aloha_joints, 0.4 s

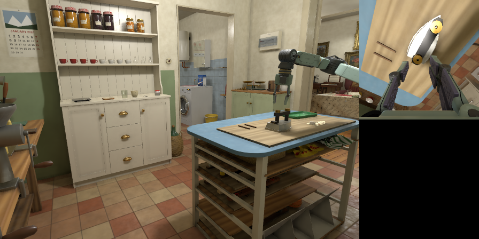R joints 43 112 -81 95 -71 94 147, 740 71 964, 7 0 -100, -100 4 -7, 46. Torso joints 596. Base. Camera 672 1367 1129, 48 -85 -22, -87 -48 -3
[0.757, 1.951, -1.407, 1.662, -1.233, 1.642, 2.566, 0.38, 0.596, 0.000, 0.000, 0.000]

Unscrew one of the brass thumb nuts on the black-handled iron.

[0.700, 1.943, -1.448, 1.572, -1.199, 1.687, 2.703, 0.38, 0.596, 0.000, 0.000, 0.000]
